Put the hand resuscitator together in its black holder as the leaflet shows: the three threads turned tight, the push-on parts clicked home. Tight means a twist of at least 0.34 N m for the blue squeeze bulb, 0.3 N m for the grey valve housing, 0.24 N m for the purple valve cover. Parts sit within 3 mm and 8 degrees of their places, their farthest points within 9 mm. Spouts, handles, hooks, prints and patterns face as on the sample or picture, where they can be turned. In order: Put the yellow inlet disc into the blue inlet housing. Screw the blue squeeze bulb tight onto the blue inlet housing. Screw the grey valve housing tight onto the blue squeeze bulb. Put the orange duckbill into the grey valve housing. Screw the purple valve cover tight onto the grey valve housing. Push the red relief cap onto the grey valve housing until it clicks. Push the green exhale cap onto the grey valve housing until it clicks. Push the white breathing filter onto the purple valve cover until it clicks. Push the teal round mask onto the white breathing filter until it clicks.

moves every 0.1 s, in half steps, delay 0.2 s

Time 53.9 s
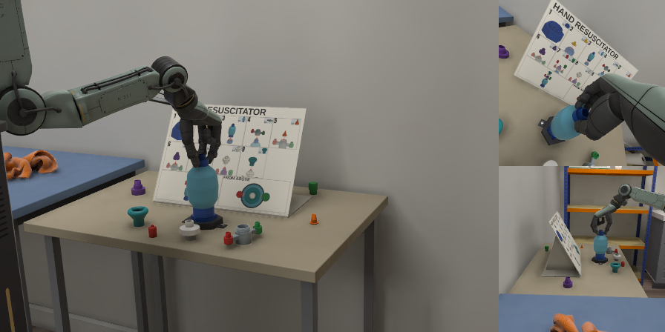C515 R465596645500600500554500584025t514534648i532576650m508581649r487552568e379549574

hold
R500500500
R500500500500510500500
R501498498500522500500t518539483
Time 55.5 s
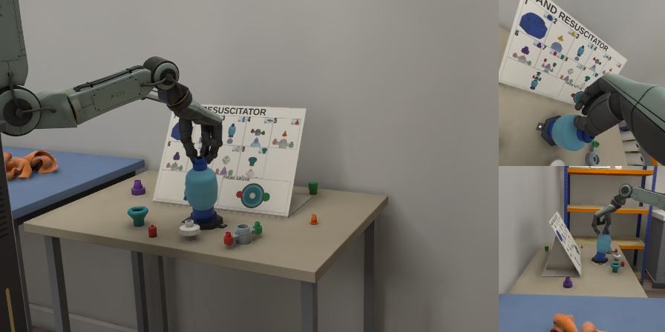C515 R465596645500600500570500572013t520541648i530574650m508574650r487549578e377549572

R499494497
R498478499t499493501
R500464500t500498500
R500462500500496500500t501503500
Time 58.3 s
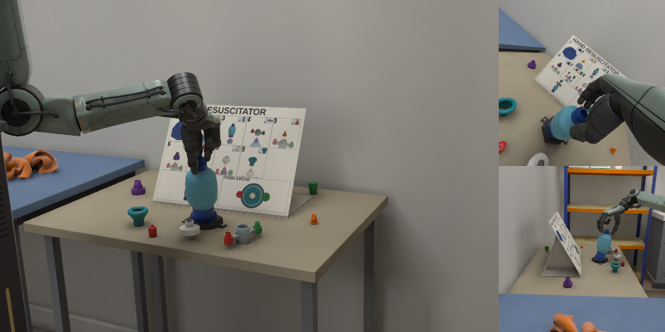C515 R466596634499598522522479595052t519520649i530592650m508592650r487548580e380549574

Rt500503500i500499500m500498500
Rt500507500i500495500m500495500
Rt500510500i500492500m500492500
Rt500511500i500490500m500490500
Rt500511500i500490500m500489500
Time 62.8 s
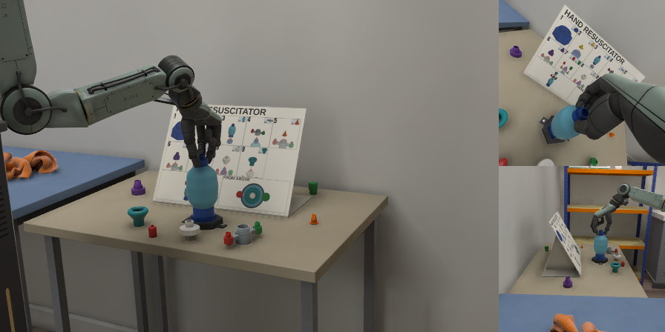C515 R465596644500600499543500590026t515534648i531578649m508581650r486552568e381549575

R502498501t503511498i499495499m500494498
Rt500499500i500501500m500500501
Rm500501500
Ri500501500
Rt500501500i500501500m500501500
Rt500498500i500503500m500503500
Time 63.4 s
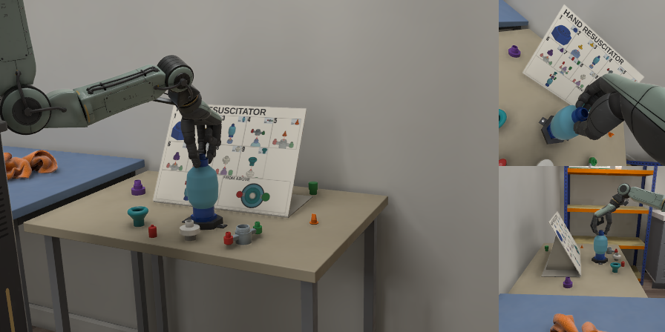C515 R465596645500600499544500590031t515531649i531580650m508583650r486552568e381549575

Rt502493499i499508500m500507499r500499503
R500500500499500502500t504491499i500508500r501498507
Rt504495500i500505500m500503499r501497508
R500494500t503499500i500501500m500499500r500498507
R500476500i500499500r500499505
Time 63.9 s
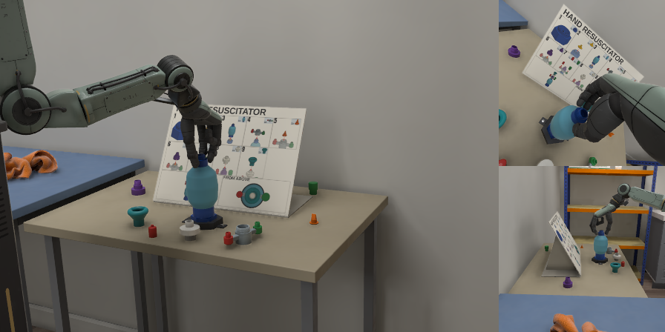C515 R465596644499600499544501590046t518523648i531588650m508589649r487549574e382549575

R501460498500506500500t501497500i500503500m500503500
R506458494500526500500m500504500
R511464490500546500500r500500501
R516476484500556500500
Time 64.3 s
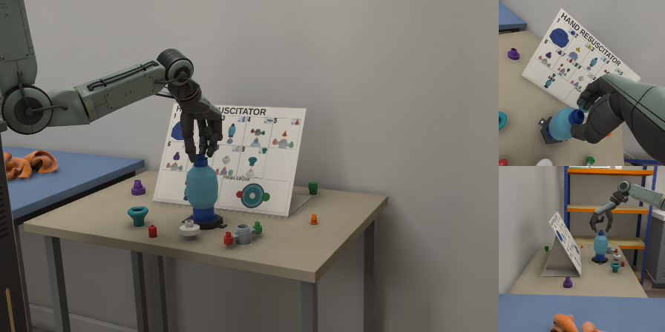C515 R466589644499600499552501586050t519522648i531591650m508591650r487548579e381549575

R522488478500560500500
R527502474500560500500
R532512470500560500500
R533524464498560499500
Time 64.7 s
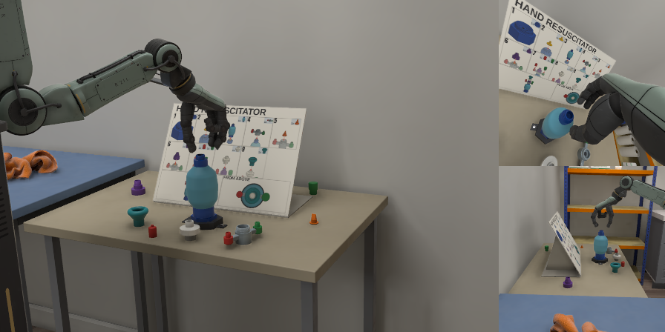C515 R470586640499600500580501559052t520521648i531591650m508592650r487548580e379549574

R534536458498560499500
R535552453498560499500
R537564450498560499500
R536568447498558499500
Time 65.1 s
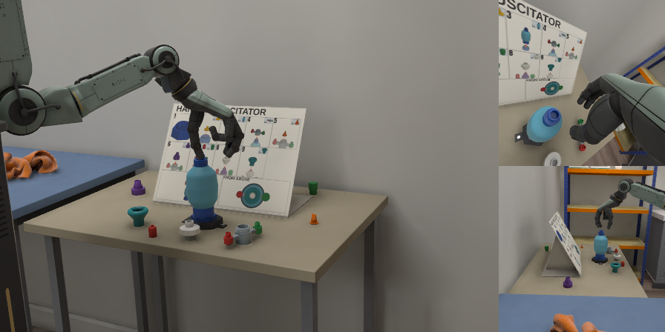C515 R478594630499600501599501511052t520521648i531591650m508592650r487548580e379549574

R534570446498558499500
R533566448498560499500
R532560454498562499500
R527556458498560499500
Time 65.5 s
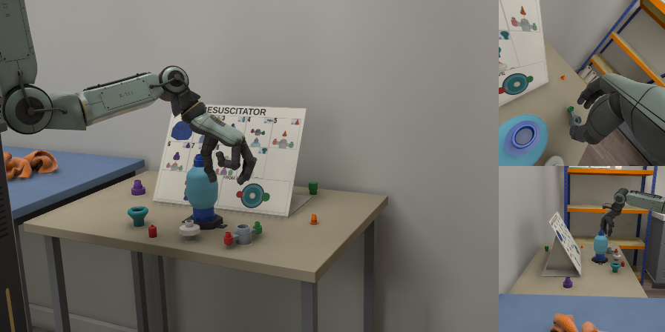C515 R485607620499600501596501472052t520521648i531591650m508592650r487548580e384549577

R522554467497556501500
R515544479497544501500
R507532488498532499500
R500516496500516500500
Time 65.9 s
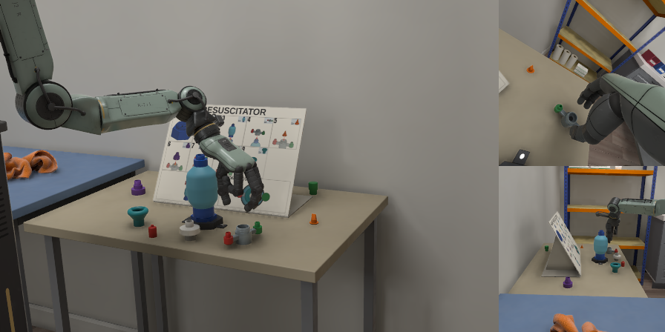C515 R491619612500600501573501432052t520521648i531591650m508592650r487548580e394547584

R498504499
hold
hold
R502516501498500499500
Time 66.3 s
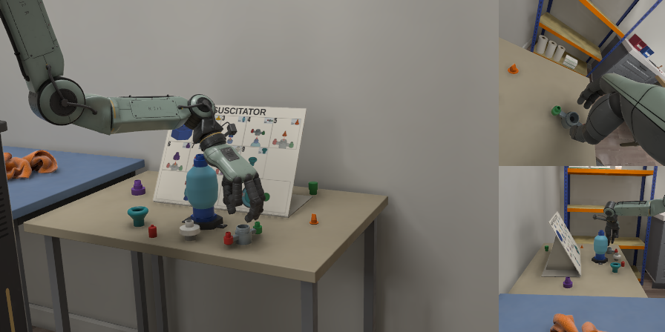C515 R491622611500600501568501427052t520521648i531591650m508592650r487548580e396547585

R502534501
R502544501
R500544500
R500538500500500500500
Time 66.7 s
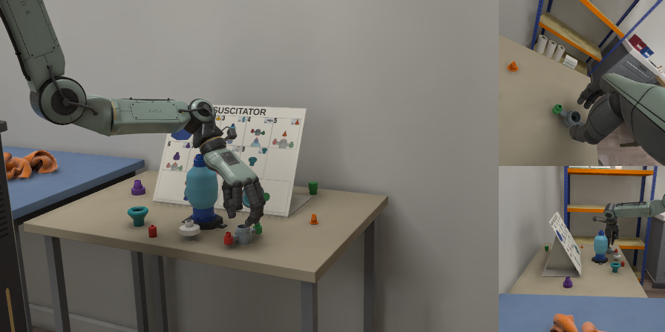C515 R491627611500600500568500427052t520521648i531591650m508592650r487548580e398546586

R500528500
R500514500
R500504500
hold
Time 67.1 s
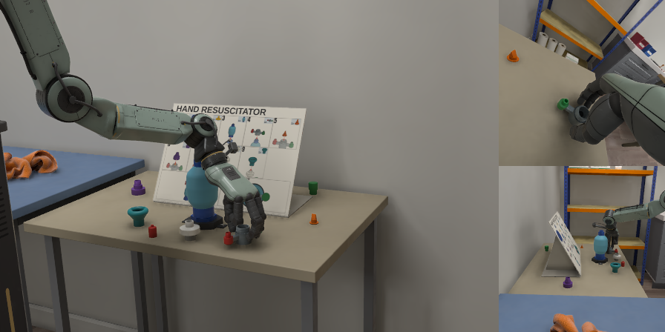C515 R492634611500600500568500427052t520521648i531591650m508592650r487548580e400546587

Rt500502500i500499500m500499500
Rt500505500i500495500m500495500
Rt500508500i500492500m500492500
Rt500510500i500490500m500490500
Rt500510500i500489500m500489500
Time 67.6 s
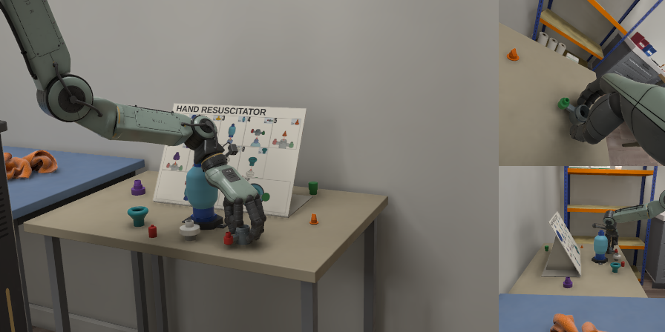C515 R492634611500600500568500427046t520524648i531588650m508589650r487548580e400546587

Rt500504500i500496500m500499500
Rt500503499i499500499m500499499
Rt501513496i499496498m499495497r500500497
Rt502522494i498490497m499489496r500500496
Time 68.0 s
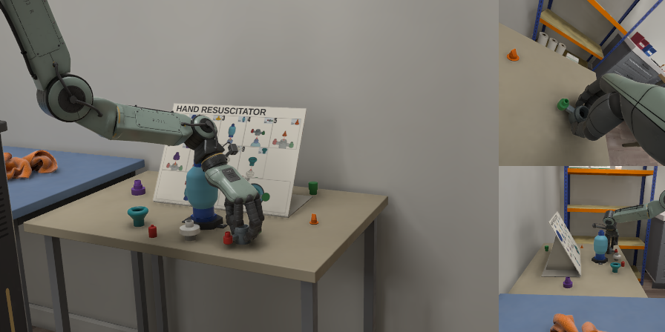C515 R492634611500600500568500427034t519529649i531581650m508583650r487548580e400546587

Rt502523494i499489497m499488496
Ri499488497m500487496r500500496
Rt502522494i499488497
Rr500500497
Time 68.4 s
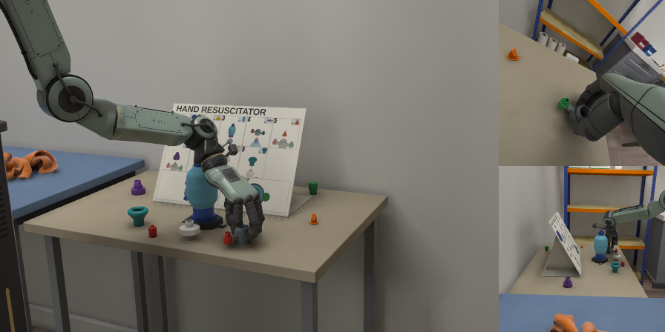C515 R492634611500600500568500427032t520531648i531581649m508582649r487548576e400546587

Rt502523494r500501497
hold
R500496500r500501497
R500478500500492500500
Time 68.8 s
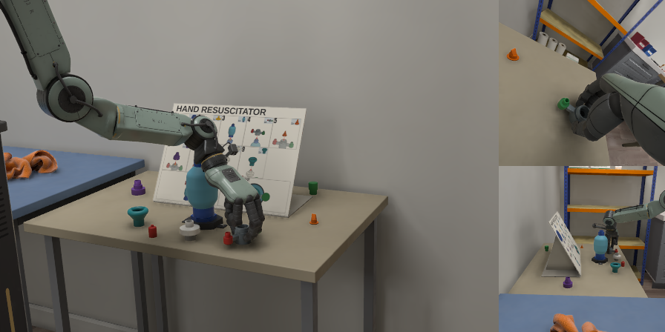C515 R492634611500600500568500427031t520531648i531581649m508582650r487549571e400546587

R497458501500482500500r500501497
R495446501500464500500
R492444505500448500500
R491446507500440500500r500502499
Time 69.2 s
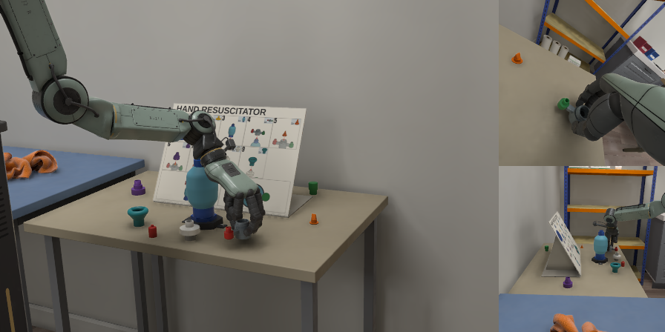C515 R491628611500600500575500434031t520531648i531581649m508582650r487550568e394547583

R490448508500440500500
R488454509500442500500
R487458511500444500500
R486460512500446500500
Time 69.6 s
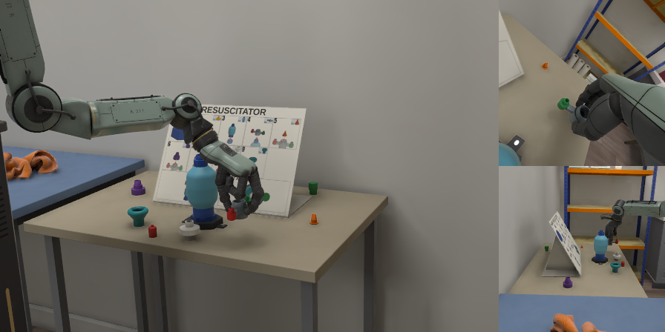C515 R489616613500600500596500473031t520531648i531581649m508582650r487552567e383549576

R485462514500446500500
R485462514500446500500
R485462514500446500500
R484464516502446501500
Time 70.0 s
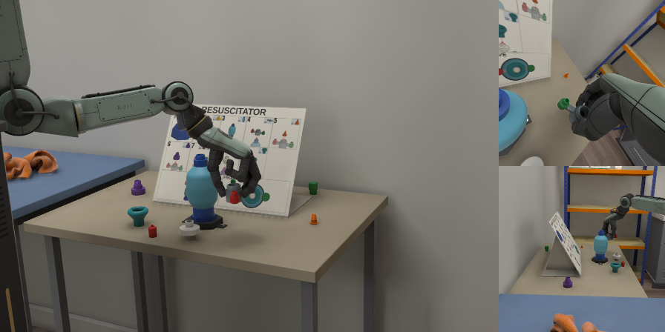C515 R486606616500600499598500520031t520531648i531581649m508582650r487552567e377549573

R483462518502444501500
R482458519500440500500
R481458521499438502500
R479460525501438503500
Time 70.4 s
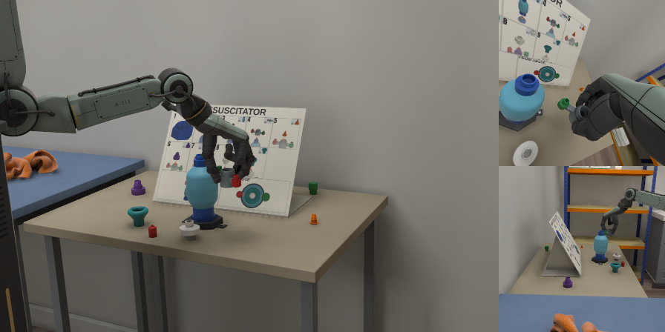C515 R482598620501600500584499554031t520531648i531581649m508582650r487552567e378549573

R478458529501438503500
R477458531499438502500
R473458538499438502500
R467460548501438503500
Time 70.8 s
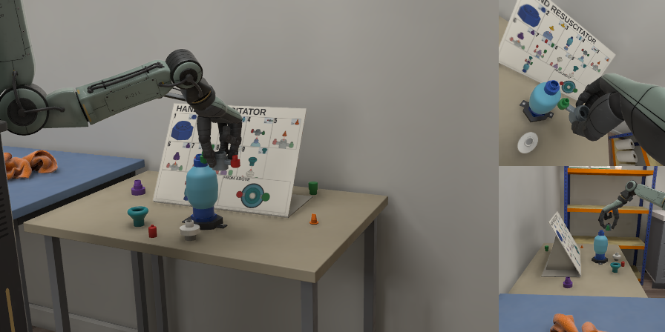C515 R478589625502600500550499587031t520531648i531581649m508582650r487552567e386549575

R463468559500438504500
R459478566498440503500
R466494557498440503500
R477510540501438503500
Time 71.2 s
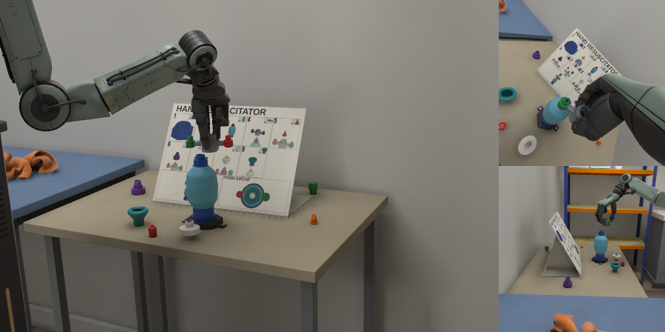C515 R470581637502600500504500600031t520531648i531581649m508582650r487552567e396547580

R487516522501444503500
R495514509499452502500
R499508502499472502500
R499504502499490502500
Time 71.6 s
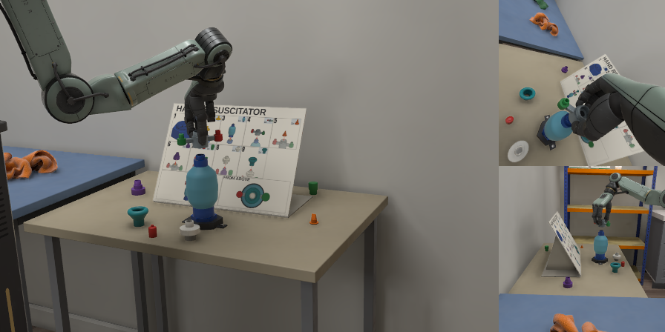C515 R466582644501600501461500592031t520531648i531581649m508582650r487552567e406544585

hold
hold
hold
R501504498
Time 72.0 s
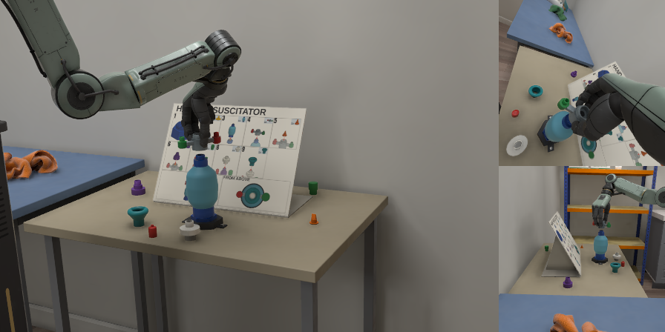C515 R465583644500600500453500588031t520531648i531581649m508582650r487552567e407544586

R501508498
R498510499500502500500
R498510499
R498510499
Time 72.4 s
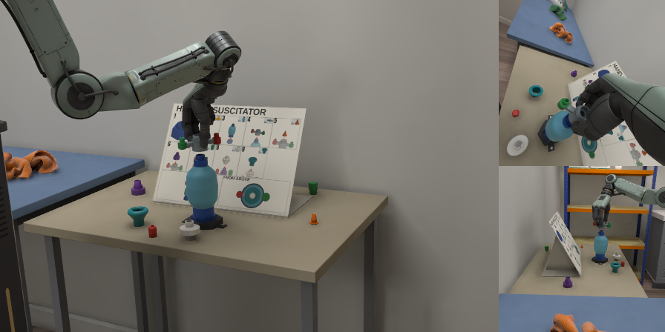C515 R466585644500600500454500589031t520531648i531581649m508582650r487552567e407544586

R500510500
R500508500
R500508500
R500508500
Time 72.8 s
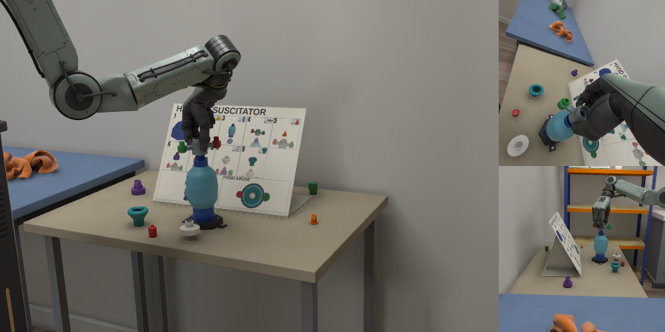C515 R466587644500600500454500589031t520531648i531581649m508582650r487552567e407544585

R500510500
R498510499
R500500500
hold
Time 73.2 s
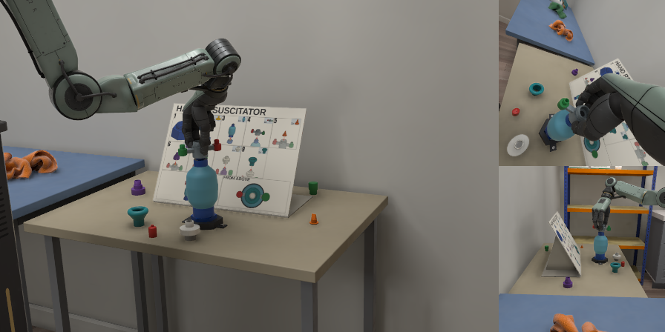C515 R466588644500600500454500589031t520531648i531581649m508582650r487552567e406544585

hold
hold
hold
hold
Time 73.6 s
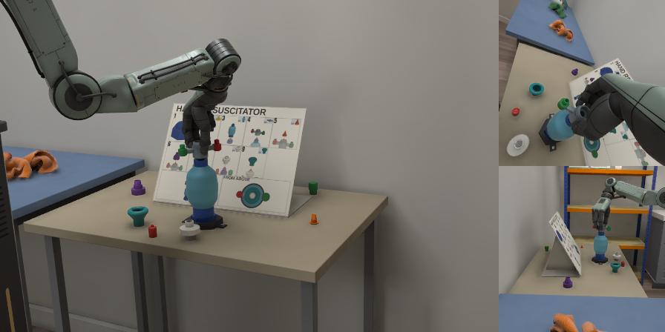C515 R466588644500600500454500589031t520531648i531581649m508582650r487552567e406544585

R500502500500522500500
R500502500500546500500t503523494
R498502499501564498500
R498502499501578498500
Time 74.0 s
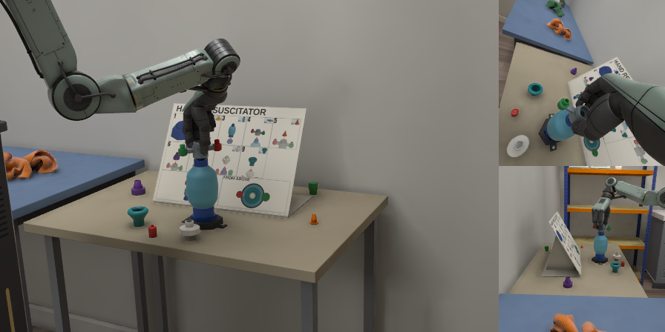C515 R466588644500600500465500594031t519531648i531581649m508582650r487552567e402546583

R498502499500582500500
R500504500500576500500
R502502501501572498500
R500502500501566498500
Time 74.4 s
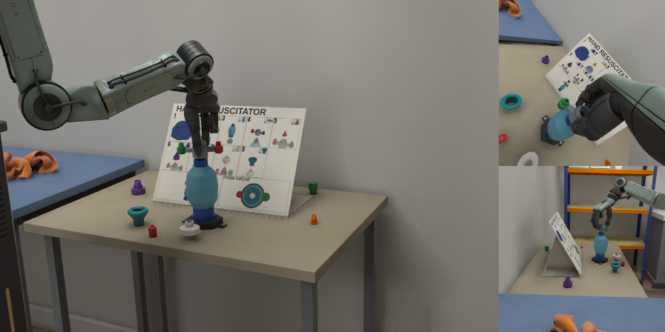C515 R465588644500600500527500596031t519531648i531581649m508582650r487552567e387549577

R500502500501560498500
R500502500500560500500
R500502500500558500500
R500502500498558499500
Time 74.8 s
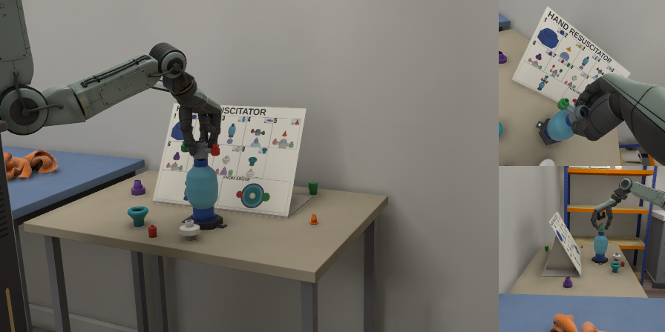C515 R465589644500600500564500577031t520531648i531581649m508582650r487552567e378549573

R500502500498558499500
R500502500500558500500
R500502500500558500500
R502502501498560499500
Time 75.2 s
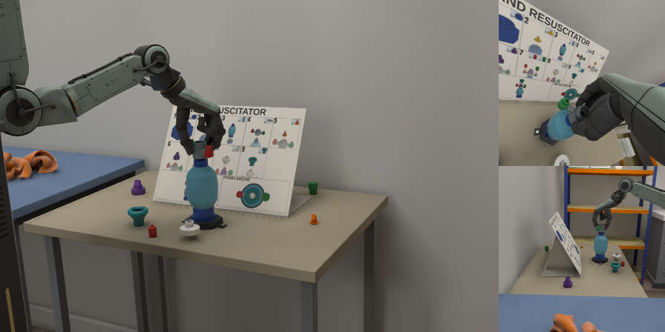C515 R465589644500600500591500542031t520531648i531581649m508582650r487552567e377549572

R502502501498562499500
R500504500500566500500
R500504500500570500500t504524493i497489497
R500504500499576502500
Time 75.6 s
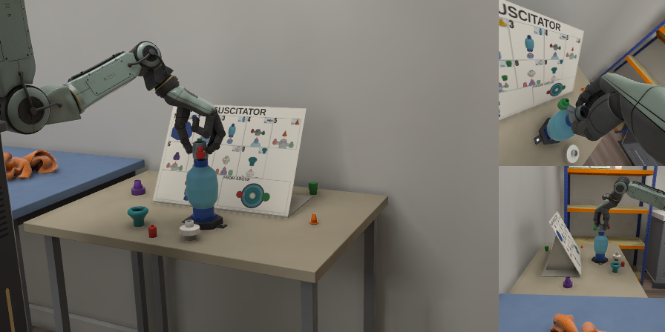C515 R466589644500600500599500489031t520531648i531581649m508582650r487552567e382549578

R500504500499582502500
R502504501499578502500t501512497i499494499m500494498
R502502501499562502500t499500500i501500500m501500500
R501502498499542502500t499499500m500501500
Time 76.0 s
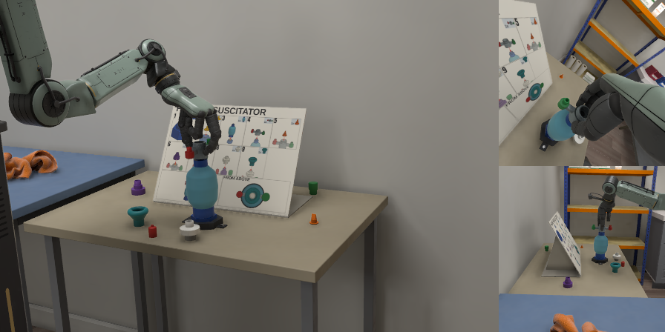C515 R466589644500600501576500436032t520531648i530581649m508582650r487552567e390547591

Ri500501500m500501500
R498502499499504502500t501500500i500501500m500501500
Rt501500500i500502500m500501500
R500500500t501497500i500504500m500503500
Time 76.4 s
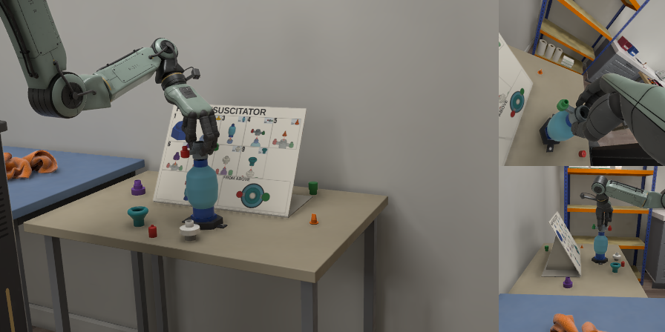C515 R466589644500600500563500422035t519528648i531582650m508583650r487552567e394545596

hold
Ri500502500
Rm500501500r500499502
R500492500t499500500r500498506
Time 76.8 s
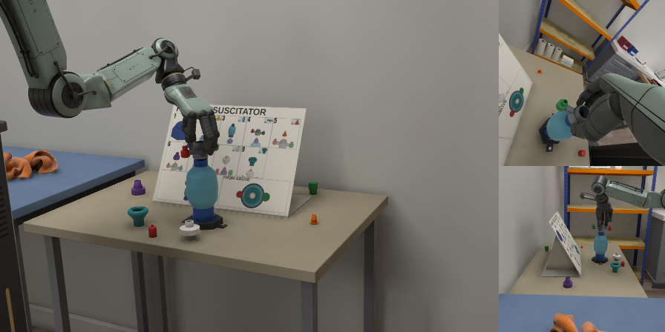C515 R466589644500600500563500422041t520526648i531586650m509586650r487552567e394545596

R499476502
R498466503500494500500r500499506
R497464501500482500500r500499506
R498474499500470500500r500499506
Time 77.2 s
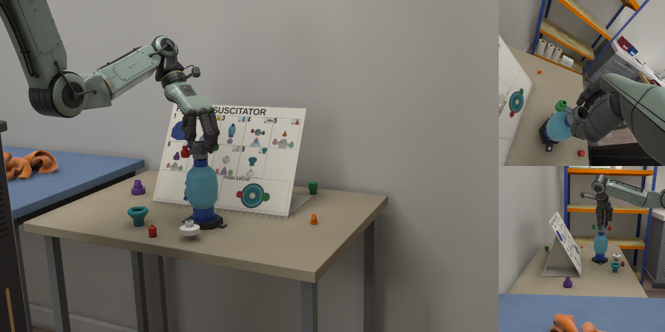C515 R466586644500600500563500423042t519525648i531586650m509587650r487550573e394545596

R500490500500460500500r500499504
R500500500500444500500
R498502499500426500500
R498500499501420498500
